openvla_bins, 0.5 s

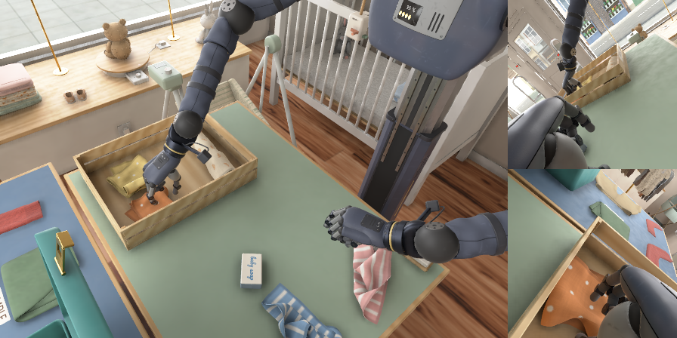R -245 75 977, -4 69 72, -78 43 -46, 30, tips 15 16 124, 15 78 125, 6 44 74, -10 41 66, -21 39 60. L 196 149 816, -33 48 81, 75 66 -8, 30, tips 15 -15 125, 15 -78 126, 6 -43 74, -10 -40 66, -22 -39 59. Base. Camera 1604, 3 -69 -72

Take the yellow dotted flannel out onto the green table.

120 84 106 122 117 130 80 128 128 128 128 128 128 128 128 128 128 128 128 128 128 128 128 128 128 128 128 128 81 128 128 128 128 128 128 128 128 128 128 128 128 128 128 128 128 128 128
